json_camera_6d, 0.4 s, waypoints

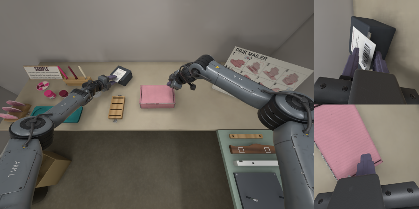R 77 -126 743, -35 8 93, 29 -94 19, 0. L -308 -183 859, 43 -46 78, -23 78 59, 32. Base. Head 0 62. Camera 751, 0 -47 -88
{"right": {"position": [0.077, -0.126, 0.743], "rotation": [-0.891, -0.335, -0.308, 0.288, -0.939, 0.189], "gripper": 0.000}, "left": {"position": [-0.308, -0.183, 0.859], "rotation": [0.873, 0.429, -0.233, -0.226, 0.778, 0.586], "gripper": 0.032}, "base": [0.000, 0.000, 0.000], "head": [0.001, 1.080]}

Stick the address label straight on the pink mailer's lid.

{"right": {"position": [0.077, -0.126, 0.743], "rotation": [-0.890, -0.335, -0.308, 0.288, -0.939, 0.189], "gripper": 0.000}, "left": {"position": [-0.310, -0.187, 0.850], "rotation": [0.877, 0.423, -0.230, -0.223, 0.780, 0.584], "gripper": 0.000}, "base": [0.000, 0.000, 0.000], "head": [-0.008, 1.073]}
